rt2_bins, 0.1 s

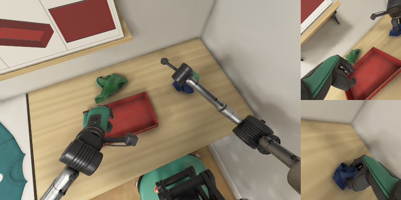R 569 -196 25, -6 6 -100, 40 -91 -8, 22, tips 16 30 123, 21 67 125, 4 67 125, -13 65 121, -28 67 109. L 467 192 178, 7 -2 -100, -97 21 -8, 18, tips 15 -30 124, 21 -63 125, 4 -63 125, -13 -64 122, -28 -66 109. Base. Camera 300 103 676, 35 -14 -93, -38 -93 0

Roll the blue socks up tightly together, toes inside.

0 129 127 128 133 131 128 249 127 130 128 128 127 128 128 127 127 128 127 128 128 127 128 128 128 128 128 128 128 207 128 128 128 128 128 128 128 128 128 128 128 128 128 128 128 128 128 128
